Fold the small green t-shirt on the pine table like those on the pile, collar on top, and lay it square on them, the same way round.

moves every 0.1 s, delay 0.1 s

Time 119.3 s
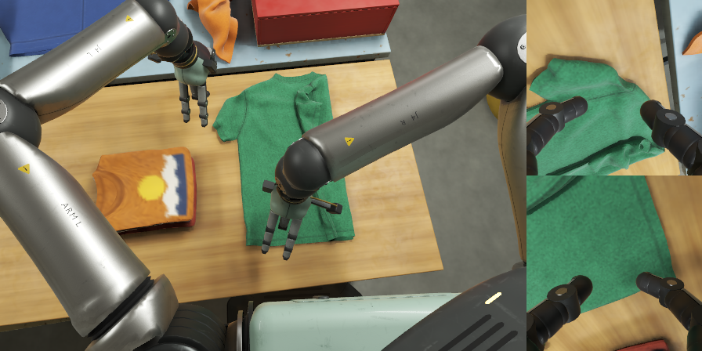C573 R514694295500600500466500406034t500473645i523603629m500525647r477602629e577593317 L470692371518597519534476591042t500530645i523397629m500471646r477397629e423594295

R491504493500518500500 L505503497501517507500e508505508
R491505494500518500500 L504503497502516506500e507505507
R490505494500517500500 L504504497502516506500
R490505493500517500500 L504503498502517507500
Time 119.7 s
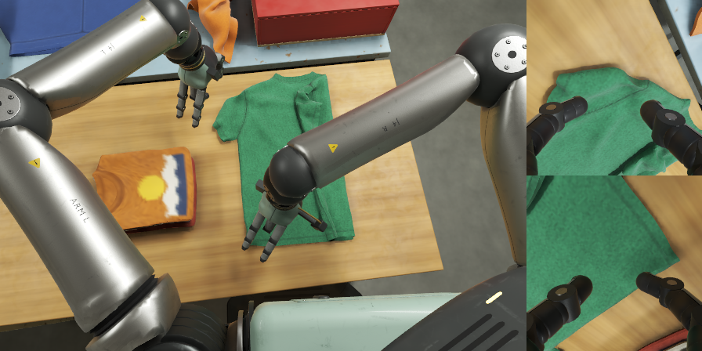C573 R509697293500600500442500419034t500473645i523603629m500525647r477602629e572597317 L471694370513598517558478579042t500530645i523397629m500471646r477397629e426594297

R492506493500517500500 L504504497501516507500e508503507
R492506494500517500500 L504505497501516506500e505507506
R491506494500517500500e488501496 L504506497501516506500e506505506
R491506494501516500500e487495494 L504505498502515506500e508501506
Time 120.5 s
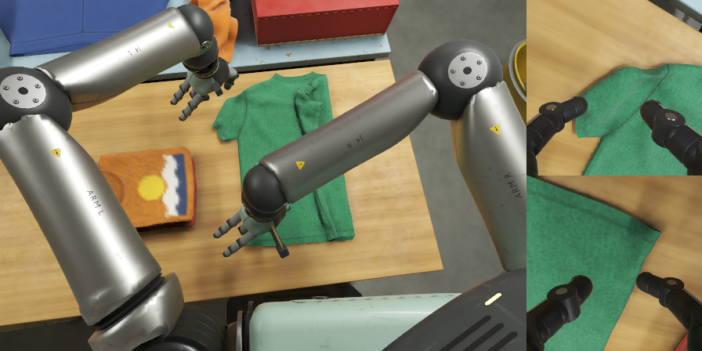C573 R501703288501600500410501456034t500473645i523603629m500525647r477602629e562601314 L474699368503598518590489542042t500530645i523397629m500471646r477397629e432595301

R493506495500514500500 L503505498501513505500e502510504
R493506496500513501500 L503505497501512505500e503508504
R493506495500512501500 L503505498501512505500e506502504
R494505496500511500500 L504504498502511504500
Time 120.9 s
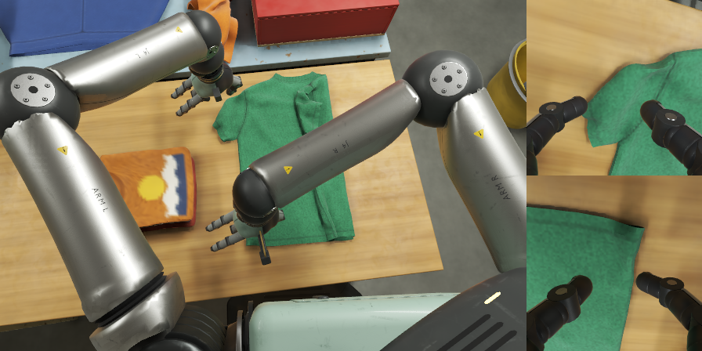C573 R497706287500600500403500476034t500473645i523603629m500525647r477602629e559605314 L474702368500598519597496524042t500530645i523397629m500471646r477397629e433597303

R495504496500510500500 L503504498502510504500
R495504496500509500500 L501504498501509504500
R497502498500506500500
hold
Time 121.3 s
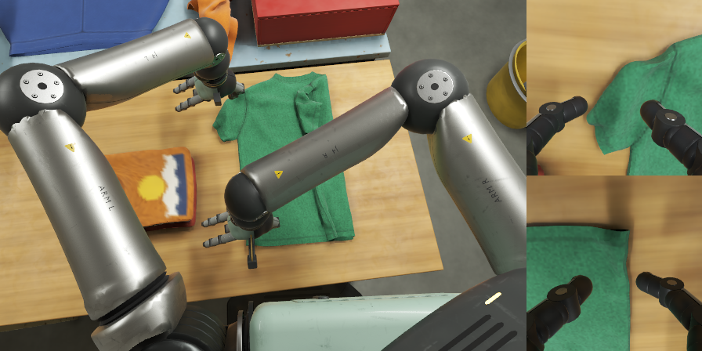C573 R495707286500600500401500489034t500473645i523603629m500525647r477602629e556607313 L475704368498598521599500511042t500530645i523397629m500471646r477397629e434597303

L502499499500500500500
hold
R501500499
R501502499 L501502498
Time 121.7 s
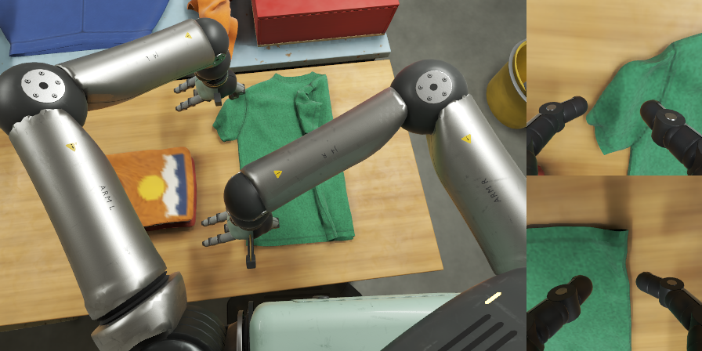C573 R495707286500600499401500489034t500473645i523603629m500525647r477602629e556607313 L475704368498598521599500511042t500530645i523397629m500471646r477397629e434597303

R502505499 L502506497
R502507499 L503509496
R502507500 L504510496
R503508500 L503511496
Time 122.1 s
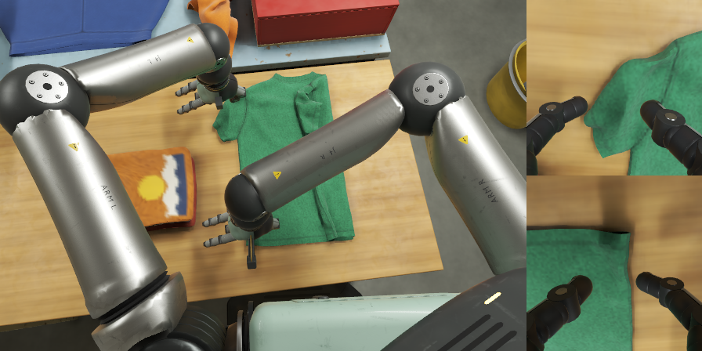C573 R495710286500600499401500489034t500473645i523603629m500525647r477602629e556609313 L476708367498598521599500511042t500530645i523397629m500471646r477397629e435599304

R503509500 L502511497e501511503
R501509499 L502512498e500515503
R501510499 L502513498e499515502
R501510499 L501512499e500513502
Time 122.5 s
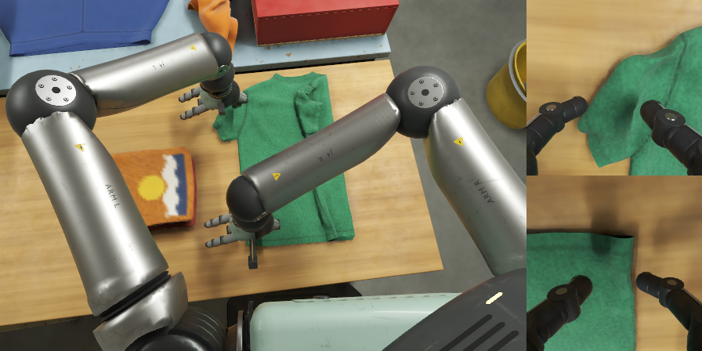C573 R496715286500600499401500489034t500473645i523603629m500525647r477602629e556612313 L477713366498598520599500511042t500530645i523397629m500471646r477397629e434604305

R501509499 L501511499
R501508499 L501511498
R501508499 L501511499e500512501
R501508499 L501509499e498515500
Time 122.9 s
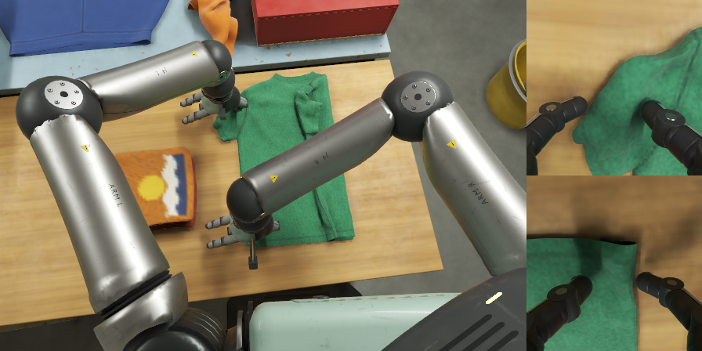C573 R496719286500600499401500489034t500473645i523603629m500525647r477602629e555615313 L477719366498598521599500511042t500530645i523397629m500471646r477397629e434608306

R501508499 L500508499e500513501
Le501506501
L501500499
hold
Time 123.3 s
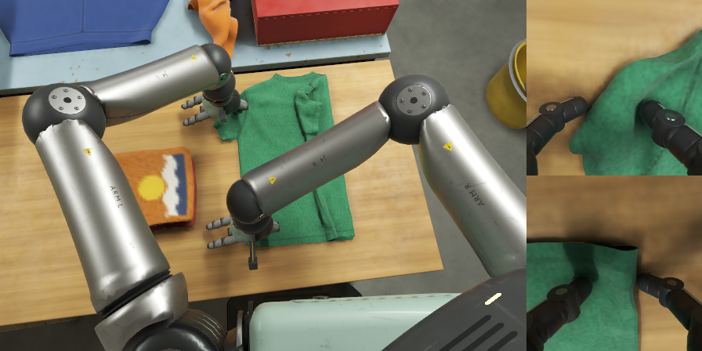C573 R496721286501600500401501489034t500473645i523603629m500525647r477602629e555616313 L477721366498598521599500511042t500530645i523397629m500471646r477397629e434611306

hold
R502501499t500501500m500498500 L501500499t500498500m500501500
R503501500t500504500m500495500 L502500499t500495500m500505500
R504501500 L503500499t500495500
Rt500504501m500495500 L503500500t500495500m500505500
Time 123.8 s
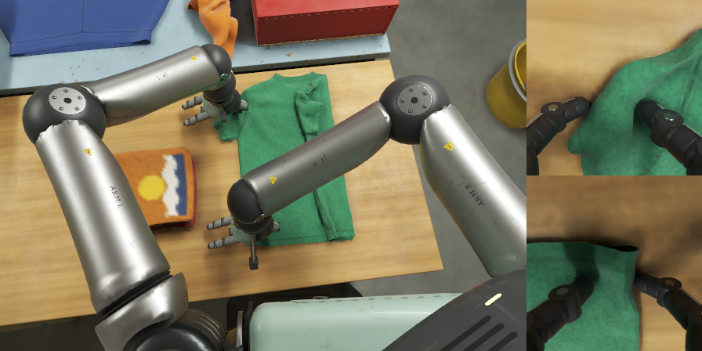C573 R497721286501600500401501489028t500476644i523603629m500522647r477602629e555616313 L477721366498598521599500511035t500527645i523397629m500474646r477397629e434611306

R503501500t500504501m500495500 L503500500t500495500m500505500
R503501500t500504500m500495500 Lt500495500m500505500
R503502500t500505500m500495500 L502500499t500495500m500505500
R503502500t500505500m500495500 L502500499t500495500m500505500
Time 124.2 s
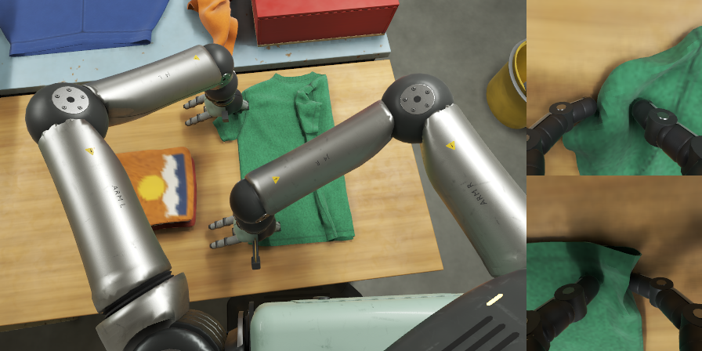C573 R498721286501600500401501489019t500480645i523603629m500516647r477602629e556616313 L478721366498598521599500512025t500523645i523397629m500480646r477397629e435611306

R503501500m500495500 L503500499t500495500m500505500
R503501499t500504500m500495500 Lt500495500m500505500
R503501499t500504501m500495500 L502500500t500495500m500505500
R503501499t500504501m500494500 L503500500t500495500m500505500
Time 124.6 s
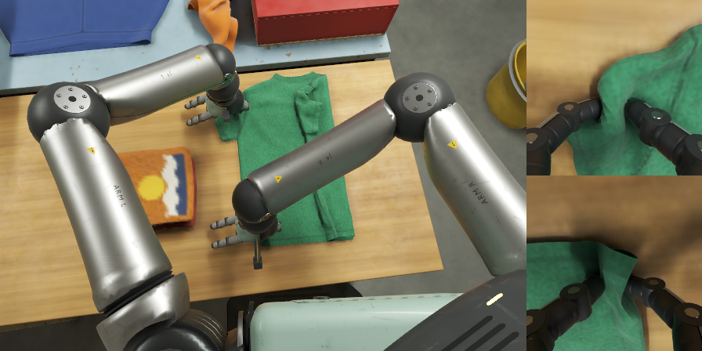C573 R499721286501600500401501489009t500484645i523603629m500511647r477602629e557616314 L479721366498598521599500511015t500518645i523397629m500485647r477397629e435611306

Rt500504501m500494500 Lt500495500m500505500
R501502499t500505500m500494500 L502500499t500495500m500505500
Rt500506500m500494500 Lt500495500m500505500
Rt500501500m500497499 Lt500495500m500505500
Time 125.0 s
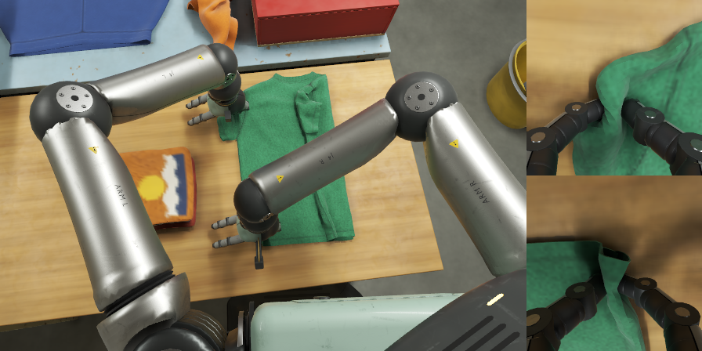C573 R499721286501600500401501489001t500488645i523603629m500506648r477602629e557616314 L480721366498598521599500511005t500513645i523397629m500490647r477397629e436611307

Rt500508497i500498502m500488494r500499501 Lt500495500m500506500
Rt500514494i500495504m500480489r500496504 Lt500494500m500507500
Rt500517492i500494505m500475486r500493506 Lt500499499m500508499
Ri500494505r500493506 Lt500494498m500508497
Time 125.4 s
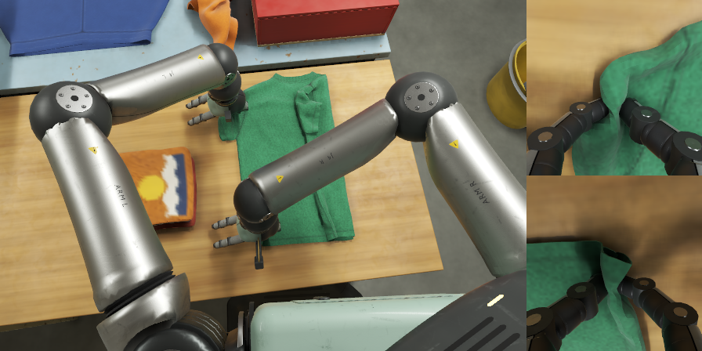C573 R499721286501600500401501489000t500488645i523598633m500505647r477599633e557616314 L480721366498598521599500511002t500512646i523397629m500492649r477397629e436611307

Ri500494505r500493505 Lt500488495i500503502m500517492r500504504
Ri500494505r500493505 Lt500482492i500506505m500524486r500506505
Ri500493505 Lt500481491i500506505m500526485r500506505
Rr500494504 Li500506505r500506505
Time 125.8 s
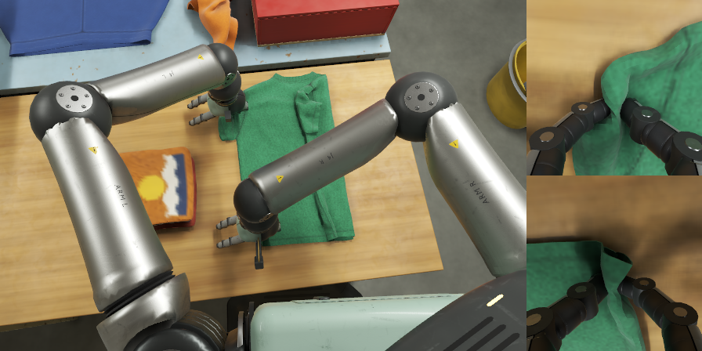C573 R499721286501600500401501489000t500488645i523592638m500505647r477591639e557616314 L480721366498598521599500511001t500512646i523402633m500493648r477402633e436611307

R501501499r500495503 L501500500i500506505r500506505
R502498499500500502500i500498501 L502496500500500501500i500507505r500507505
R503495499500500503500i500498501r500497502 L504490500500500502500i500507505
R504492500500500504500i500497502r500497502 L506486500500500502500t500483493m500523488
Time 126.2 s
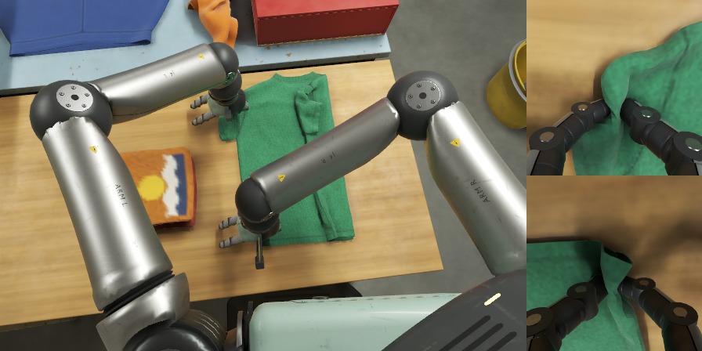C573 R499720287499600500401499489000t500488645i523588641m500505647r477586642e559615315 L480719366497598520599501511001t500512646i523410639m500493648r477410639e437610307

R504491499500500504500i500496502r500498501 L508484500500500502500t500488495i500505503m500516492r500505503
R505491499499500505500r500500499e516495506 L509485499500500503500t500489496i500502501m500514494r500505503
R506491500499500506500i500498501r500500499e521494508 L510486500499500504500i500502501r500505503
R507491500499500508500i500497501r500498501 L512485501499500504500i500502501
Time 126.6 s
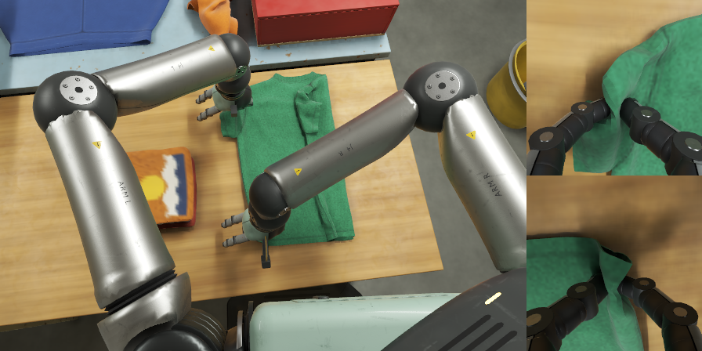C573 R501716287491600499401491489000t500488645i523584643m500505647r477584642e566613317 L483713366493598520599505511001t500512646i523414641m500493648r477415642e441607309

R509492500499500509500r500495502 L515485501499500505500i500503501r500502501
R510493499499500509500i500497501 L516487501500500506500i500503501r500502501
R510494499499500510500i500497501 L517488501500500506500i500503501
R510495500499500510500i500497501r500498501 L517491501499500506500i500504502m500515493r500502501
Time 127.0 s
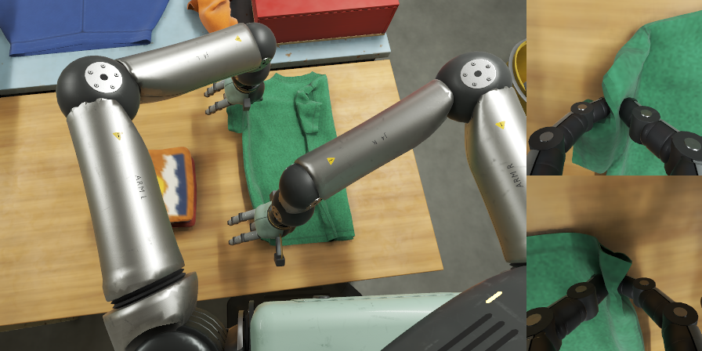C573 R504713287477597497403477489000t500488645i523580644m500505647r477579644e580614321 L490707367485597519599513511001t500512646i523418643m500493648r477417643e450603312

R510496500499500510500 L517493501499500506500i500505502
R510497500499500511500 L518494500499500506500
R511498500498500511500 L518495501500500506500
R511498500498500511500 L518496501500500506500r500501500
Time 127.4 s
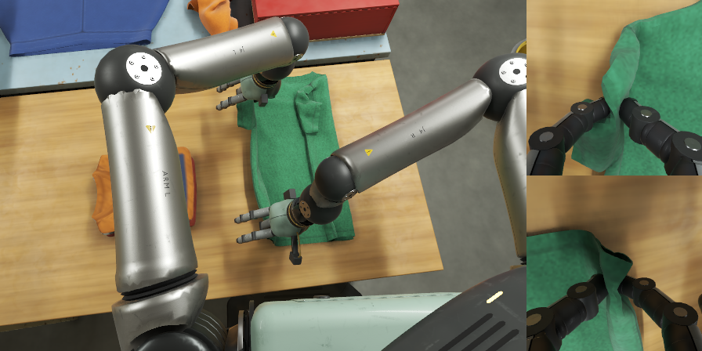C573 R508712287462592496408462489000t500488645i523578645m500505647r477578645e597618322 L497705368476595518597522511001t500511646i523422645m500492648r477418644e463603315

R510499500499500511500e541512496 L518498500499500506500e535499504
R510500500499501511500 L518500500499500506500r500501500e539496502
R510501500499501511500 L517500501500500506500r500503501
R510502500499500510500 L517502501500500506500
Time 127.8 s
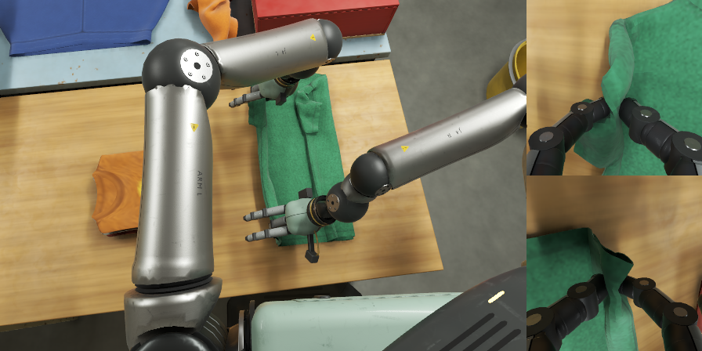C573 R512712288447585494416447491000t500488645i523578645m500506648r477577645e615624319 L504705369468593517595531511001t500511646i523423645m500492648r477420644e478602316

R509503500499500510500 L516504501500500506500
R508503500499500510500 L516505501500500505500
R508503500499500509500 L515505501499500505500
R507504499499500508500 L513506500500500505500
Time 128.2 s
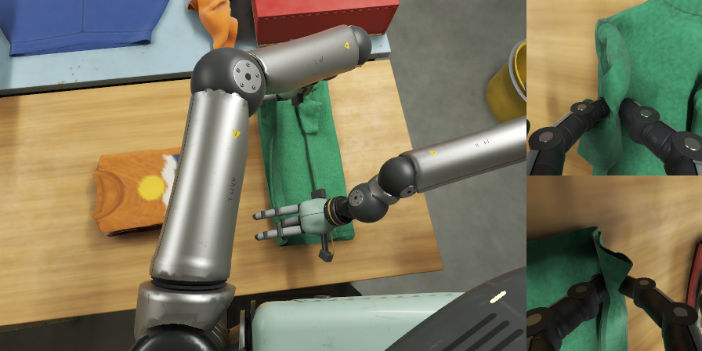C573 R516713288436576493424436492000t500489645i523578645m500506648r477577645e630632313 L511707370460590516592539510001t500511646i523423645m500492648r477422645e492607315

R506504499499500507500 L512508499500500504500
R505504500499500506500 L510509500500500503500
R504504500499500505500 L509510500500501503500
R504504500500500505500 L508511500500500503500
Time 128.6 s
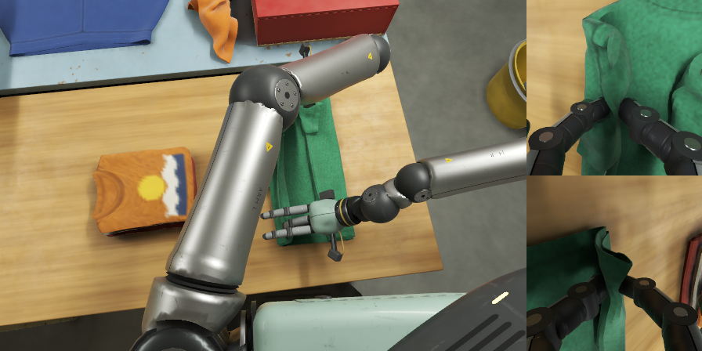C573 R519715288429570492430429493000t500489645i523578645m500506648r477577645e639636307 L517712370455588516589544510001t500511646i523423645m500492648r477422645e503614313

R504503500500500505500 L507509500500500502500
R502502499 L503505499
hold
hold
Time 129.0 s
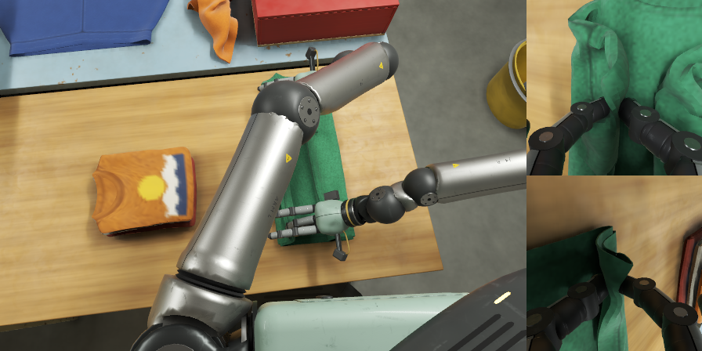C573 R520716288426567492434426493000t500489645i523578645m500506648r477577645e642638304 L519714370453587516588546510001t500511646i523423645m500492648r477422645e508618311

hold
hold
L500499499
hold
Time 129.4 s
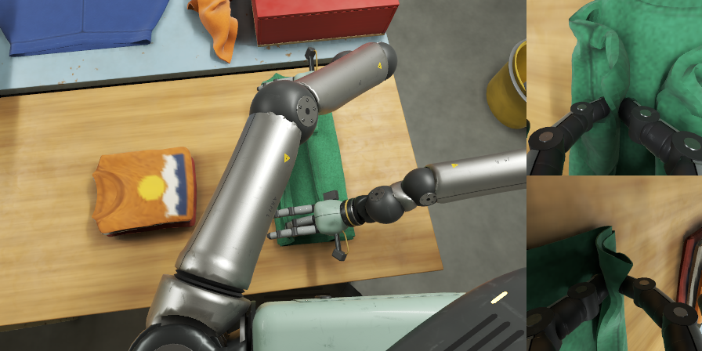C573 R520716288426567492434426493000t500489645i523578645m500506648r477577645e642638304 L519714370454587516589545510001t500511646i523423645m500492648r477422645e508618311

R498500499
hold
hold
R499499499
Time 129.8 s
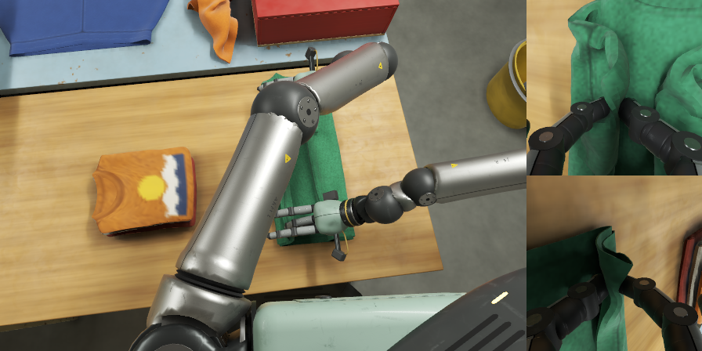C573 R519716288426567492434426493000t500489645i523578645m500506648r477577645e642638304 L519715370454587516589545510001t500511646i523423645m500492648r477422645e508618311

hold
R499499499500500502500
R500500499500500505500
R502500499499500508500
R502499499499500510500
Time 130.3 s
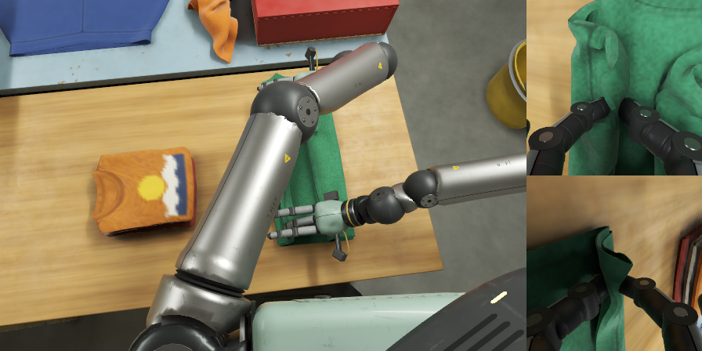C573 R520716288422561491439421493000t500489645i523578645m500506648r477577645e645641301 L519715370454587516589545510001t500511646i523423645m500492648r477422645e508618311

R501499499499500511500e511508488
R501500500499500511500
R502500500499500511500
R501499499499500512500
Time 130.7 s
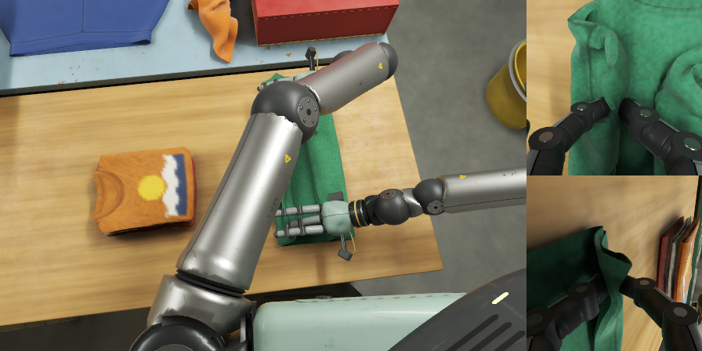C573 R520716288413548490453412495000t500489645i523578645m500506648r477577645e650644296 L519715370454587516589545510001t500511646i523423645m500492648r477422645e508618311

R501499500499500511500
R500499499499500509500
R500499499499500506500
hold
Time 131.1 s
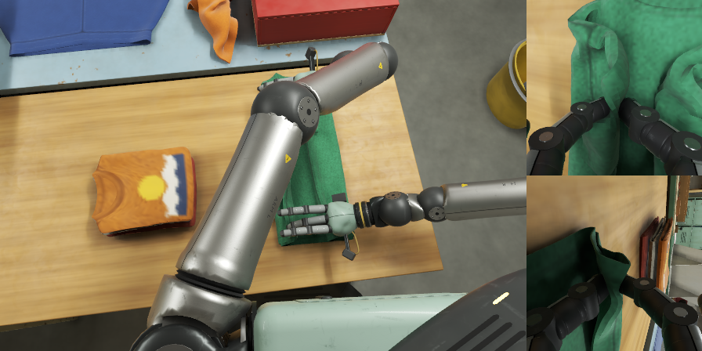C573 R521715288407535489465406496000t500489645i523578645m500506648r477577645e652648292 L519714370454587516589545510001t500511646i523423645m500492648r477422645e508618311

R499499499500501501500
hold
hold
L499498498m500515493
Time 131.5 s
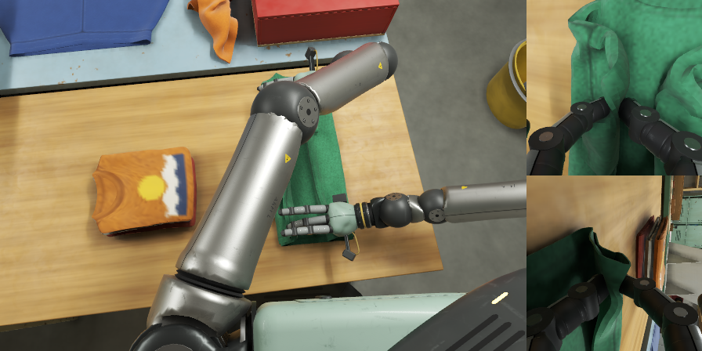C573 R521715288407534490466406496000t500489645i523578645m500506648r477577645e652649292 L519714370454587516589545510001t500511646i523423645m500492648r477422645e508618311

R500498499t500510495i500505498m500482490r500506497 Lt500495497i500494497m500509495r500495498
Rt500499498i500513493m500499496r500514492 Lt500504498i500486493m500497497r500486492
R499498499t500490500i500518489m500513499r500522486 L499498499t500511499i500482489m500488498r500482489
R499498499t500488500i500516489m500516499r500517489 Lt500513499i500486491m500486499r500484489
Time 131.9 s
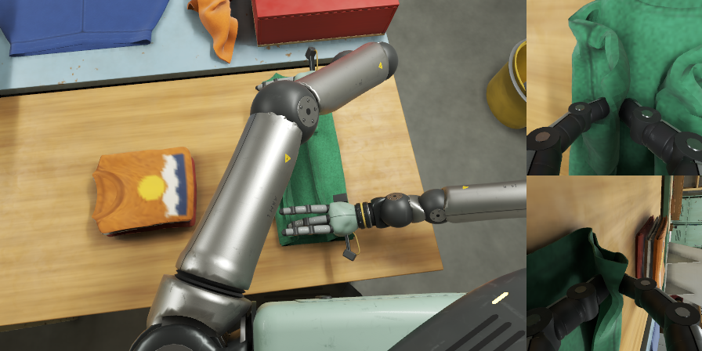C573 R521715288407534490466406496003t500487644i523589639m500508646r477590638e652648291 L519714370454587516589545510008t500514645i523411639m500489646r477410639e508618311

R499497499t500489501i500511492m500515501r500512491 L499497498i500488491m500488500r500487490
Rt500494501i500507495m500507501 Lt500505500m500494500r500493494
R499498499t500498500i500504497m500502500 Li500494496m500498500r500496497
Ri500503498
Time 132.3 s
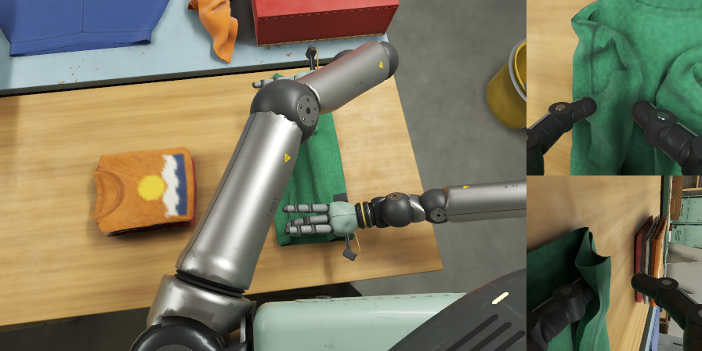C573 R521714288407534490466406496027t500477645i523601630m500522647r477602630e653648291 L519714370454587516589545510028t500523645i523398630m500478646r477398630e508617311

hold
hold
hold
hold
L497498498
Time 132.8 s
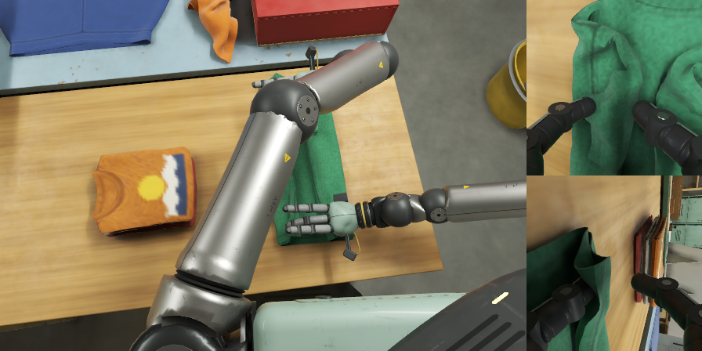C573 R521714288407534490466406496026t500477645i523603629m500521646r477602629e653648291 L519714370454587516589545510028t500524645i523399630m500478646r477398629e508617311

L496498498
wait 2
L499499499
hold
R503499500 L500498499500500498500
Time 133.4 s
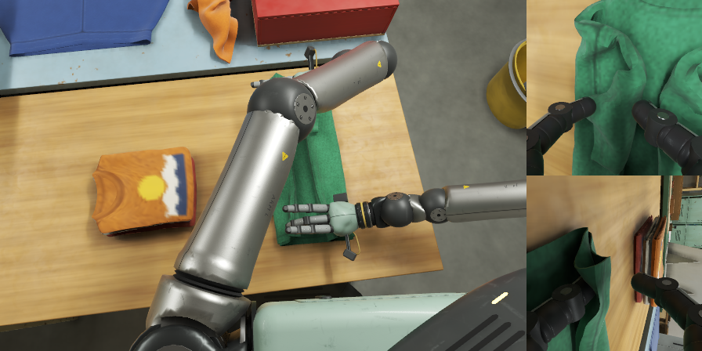C573 R521714288407534490466406496026t500477645i523603629m500521646r477602629e653648291 L518713370454587516589545510028t500524645i523399630m500478646r477398629e507617312

R511499501 L503493499501500495500
R519499501500499499500 L505487499501500491500
R523498501500499498500e515484492 L504483499501500489500
R524494502501500495500e517479491 L501477499501500489500
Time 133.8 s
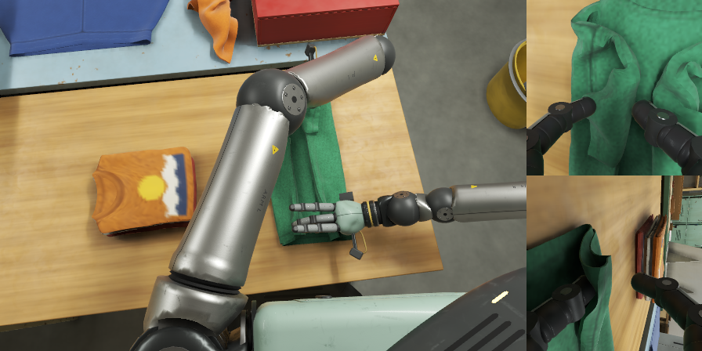C573 R527713289407535489465406496026t500477645i523603629m500521646r477602629e658644288 L520710370462591517592537510028t500524645i523399630m500478646r477398629e498610314

R526487502502500490500e519472489 L499470499501500489500e466470503
R525482502502499487500e518468489 L496468499501499489500e468467499
R523481503503498487500e514469492 L495473498501497489500
R521482505505495488500 L494479498500494490500
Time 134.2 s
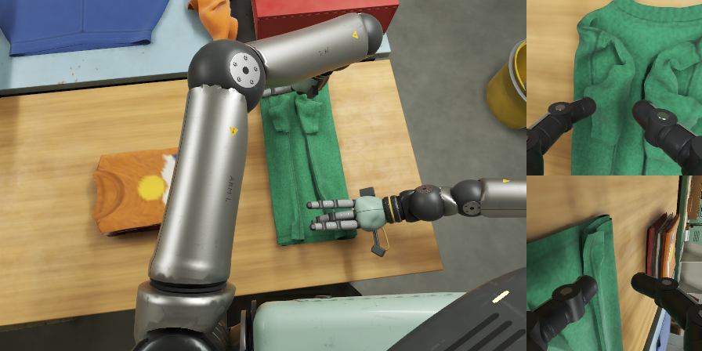C573 R539708290413549490452413493026t500477645i523603629m500521646r477602629e666631283 L520698370477596518597521512028t500524645i523399630m500478646r477398629e483597315

R520483507508492489500 L492484499500490492500
R520484510509490491500 L490487499499487492500
R519484512510489492500 L489488497499487492500
R519484514510488491500 L486488497499487493500
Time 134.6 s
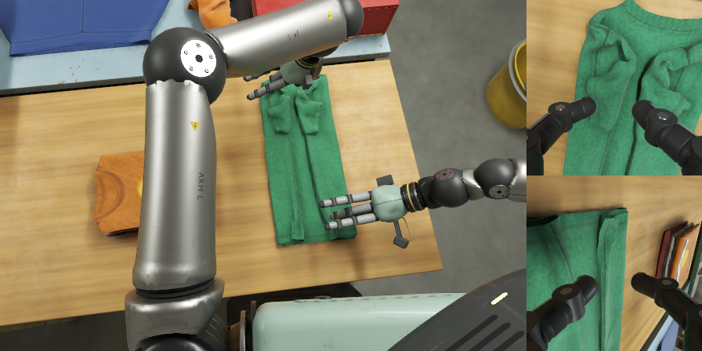C573 R549701294423562487441422477026t500477645i523603629m500521646r477602629e669621280 L517691370487598515596509527028t500524645i523399630m500478646r477398629e472594314

R518484515510488490500 L484489497499486493500
R517485518510488491500 L482491496499486492500
R516486521510488491500 L480491496499486492500
R515487523510488491500 L478492496499486493500
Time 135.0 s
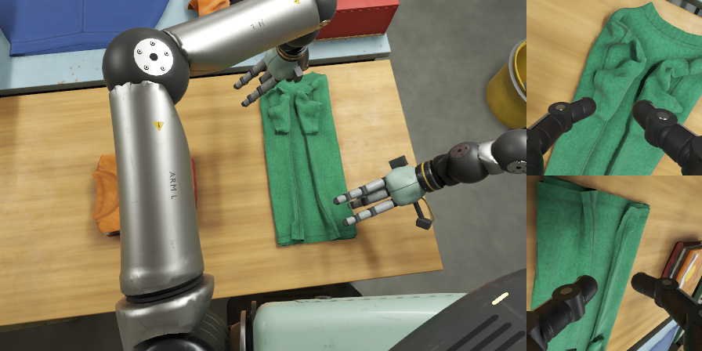C573 R557695301434574485438436455026t500477645i523603629m500521646r477602629e668612282 L510687369495599512588498547028t500524645i523399630m500478646r477398629e460594312

R514488523510489491500e491479512 L477493495499487493500
R512488524510489491500 L477494495499487493500
R510489526510489492500 L476494495500487493500
R509490527509490492500 L474495495500488493500
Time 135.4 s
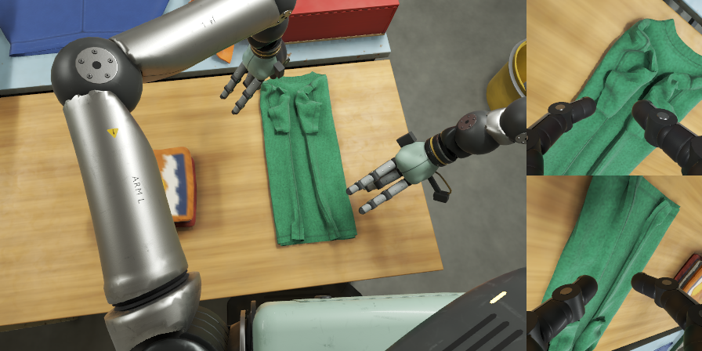C573 R564690313447584487440452436026t500477645i523603629m500521646r477602629e664604287 L501684368503599511576490564028t500524645i523399630m500478646r477398629e445595308

R508492526508491492500 L474497495499489494500
R506493526508491493500 L475498495499489494500
R504493526508491493500 L476498495499489494500
R503494525508492494500e481485515 L477498495499490495500
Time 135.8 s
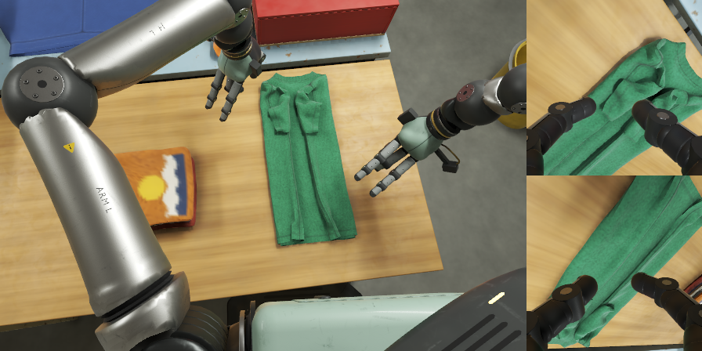C573 R568686325458590491446467423026t500477645i523603629m500521646r477602629e658598293 L490683366511599511562484577028t500524645i523399630m500478646r477398629e433597302

R501496523507493494500 L478498495500491495500
R501497518506495495500 L482499496500493496500
R500498509 L490499497
hold
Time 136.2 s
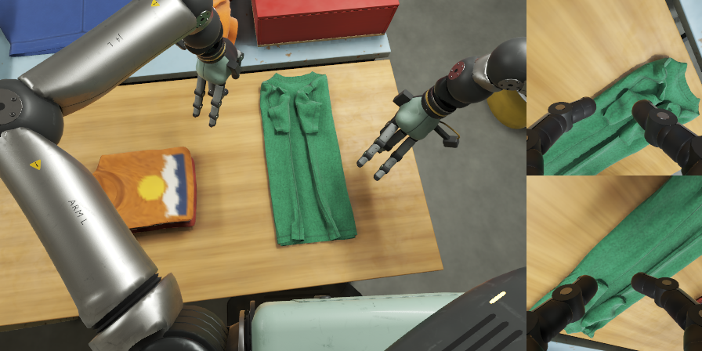C573 R568685334466594496451479415026t500477645i523603629m500521646r477602629e652594297 L481683365516598512552481584028t500524645i523399630m500478646r477398629e425599298

hold
hold
hold
R494500510502496500500t500498500m500502500 L504502504499496499500t500502500m500498500
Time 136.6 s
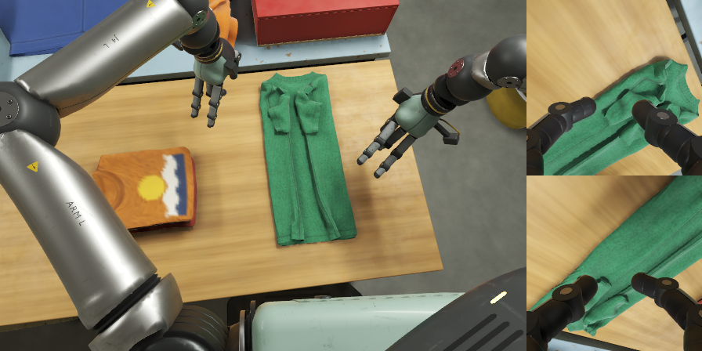C573 R569685334466594496451479415026t500477645i523603629m500521646r477602629e652594297 L482682365516598512552481583028t500524645i523399630m500478646r477398629e425598298

R489501523504492500500t500495500m500505500 L509505510497492498500t500505500m500495500
R486502531505490500500t500492500m500507500 L512508513496490498500t500507500m500494500
R484504534506490501500 L513509514495489498500
R483505535507489501500e472499519 L515509515495488498500
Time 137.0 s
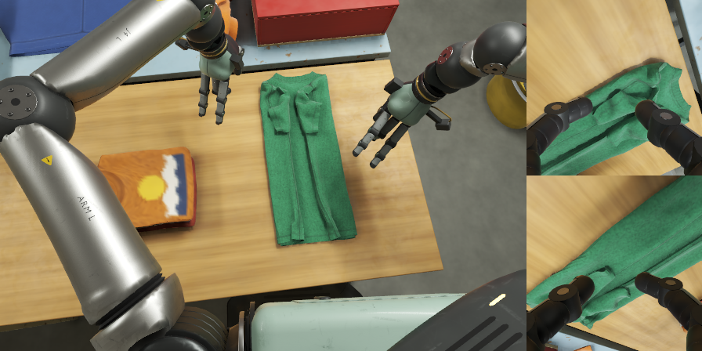C573 R564686345466594498462484409037t500472645i523603629m500527646r477602629e644594304 L485685369517598509541484590038t500528645i523399630m500473646r477398629e433601304

R483506536508488500500 L515511514495487498500
R483508538509487500500m500501500 L515513514495486498500
R483510538508487501500 L514514514495486498500
R483511538507487501500 L514515515495486498500
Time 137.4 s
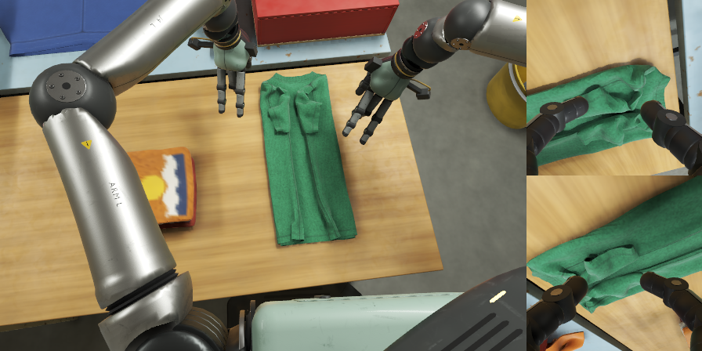C573 R556689362466594501480494402042t500469645i523603629m500529646r477602629e630595312 L492691376519598504521492597041t500531645i523399630m500472646r477398629e444606310

R484513538506487501500 L514516514495487497500
R485515536503489501500 L513517512496489497500
R486519533499491501500 L511517510497490497500
R487521531498492501500 L510517509497491497500
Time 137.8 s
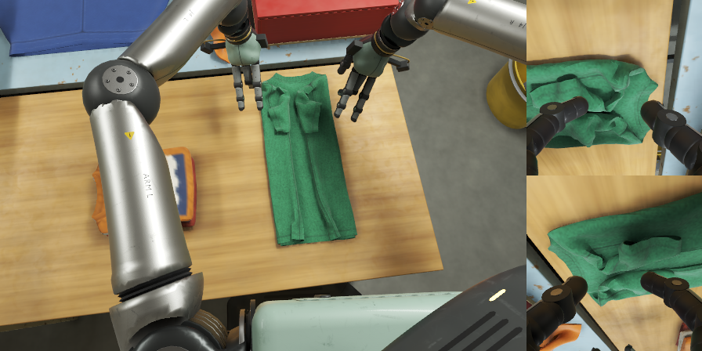C573 R549696379464593500498499400042t500469645i523603629m500529646r477602629e612602319 L498698382522597500503499600041t500531645i523399630m500472646r477398629e456612314

R489523528498493501500 L509518508497492497500
R491522524498494501500 L509516506497493497500
R493518520499495501500 L507513504498494497500
R496509511 L504506501
